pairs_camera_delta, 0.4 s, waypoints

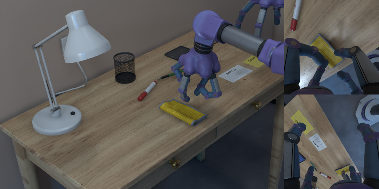R 443 -223 1682, 5 85 52, -53 46 -71, 195, tips 0 -110 179, 109 0 179, 0 109 179, -109 0 179. L 171 -1 1608, -12 79 61, 69 -37 62, 32, tips 0 24 177, 34 0 132, 0 -28 179, -34 0 132. Camera 917, -5 -85 -52

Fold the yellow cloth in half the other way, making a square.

R: position x=+0 y=+0 z=+0 | L: position x=+22 y=+31 z=-6 rotation rx=-8.6 ry=+0.5 rz=-0.9 grip=-1 thumb thumb_x=+0 thumb_y=+0 thumb_z=+0 index index_x=+0 index_y=+0 index_z=+0 middle middle_x=+0 middle_y=+0 middle_z=+0 ring ring_x=+0 ring_y=+0 ring_z=+0
